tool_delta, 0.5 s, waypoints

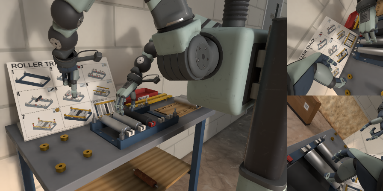R -61 288 730, 1 100 -1, -71 0 -70, 42, tips 13 12 105, 20 66 106, 6 67 105, -8 35 48. L -222 182 613, 1 100 1, 34 0 -94, 29, tips 13 -11 104, 12 -67 105, 5 -37 62, -8 -34 55. Base. Camera 375, 1 29 96, 100 -2 0

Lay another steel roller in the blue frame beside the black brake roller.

R499401470500500500499t500501500i499500500m500500500r500498507 L500500500t500501500i500500500m500500499r500500499 B500500500
